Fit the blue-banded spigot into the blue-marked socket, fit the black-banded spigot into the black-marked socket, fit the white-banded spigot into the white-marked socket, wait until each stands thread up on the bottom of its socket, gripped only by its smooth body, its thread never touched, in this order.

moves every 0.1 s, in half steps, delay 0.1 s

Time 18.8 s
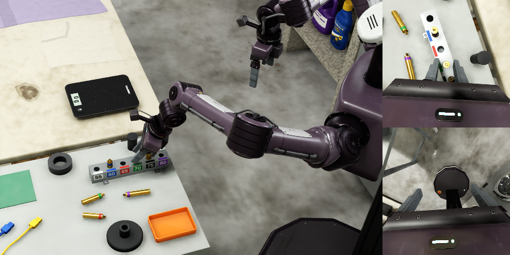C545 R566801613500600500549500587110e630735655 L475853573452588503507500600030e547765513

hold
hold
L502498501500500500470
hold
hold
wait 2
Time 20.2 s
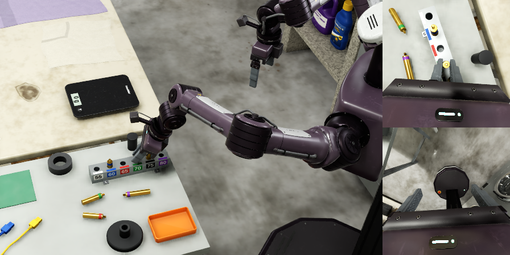C545 R566801613500600500549500587110e630735655 L475854573452588503507500600015e547766513

L504448501
L500436500
L487434496
L468442488
L442464478
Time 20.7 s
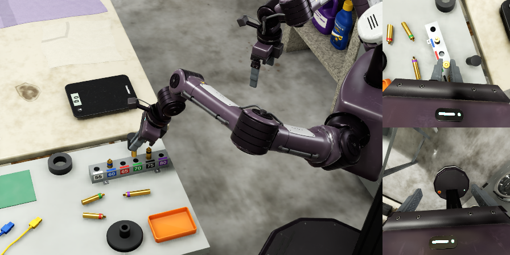C545 R567800613500600500549500587110e630735655 L474841573452588504507500600015e550761512

L419486471
L413498469
L419502471
L437516479
L460532486
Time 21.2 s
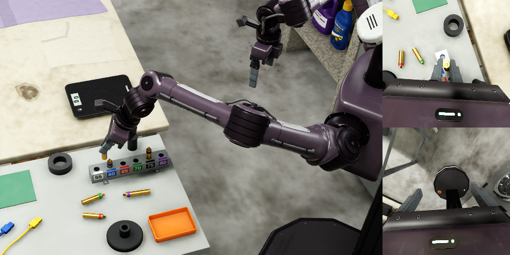C545 R566801613500600500549500587110e630735655 L453837565453588503507500600015e546763520

L481536492
L497530497
L504516499
hold
L504496501
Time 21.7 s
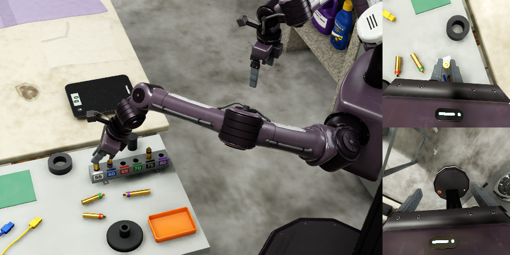C545 R566800613500600500549500587110e630735655 L447846563452588503507500600015e543768522

hold
hold
L504498501
L504500501
L504504501
L504506501
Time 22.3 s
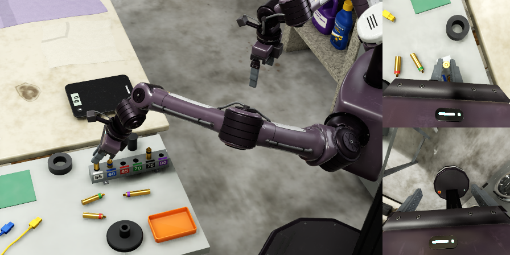C545 R566800613500600500549500587110e630735655 L447846563452588503507500600015e543768522

L504512501
L504518501
L504526501
L504524501
L504518501
